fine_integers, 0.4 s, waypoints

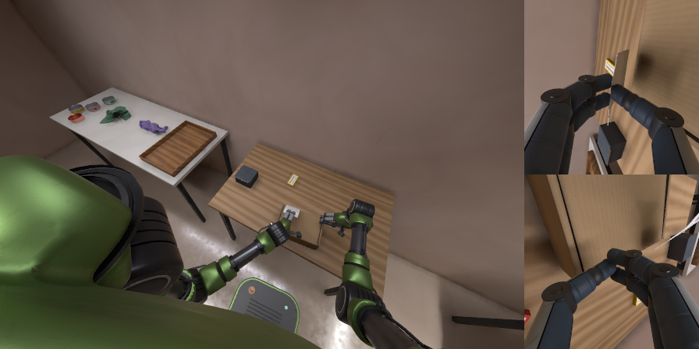R 542 -127 138, 0 67 -75, 0 75 67, 0, tips 0 -4 144, 12 4 146, -12 5 146. L 492 37 180, 90 -9 -44, -44 0 -90, 0, tips 0 6 144, 12 -6 146, -12 -6 147. Base. Camera 101 29 1007, 55 23 -80, 39 -92 0
54167,-12722,13848,48,29334,11195,0,0,-390,14414,1152,399,14633,-1151,456,14620,49169,3659,18025,-15130,15952,-10406,0,0,620,14443,1152,-629,14644,-1151,-612,14663,0,0,0

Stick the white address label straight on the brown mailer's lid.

54178,-12759,13832,49,29335,11200,0,0,-401,14333,1152,351,14561,-1151,396,14602,48270,-1811,16560,-15329,16018,-10217,0,0,-381,14040,1152,386,14265,-1151,386,14165,-5,-1,1
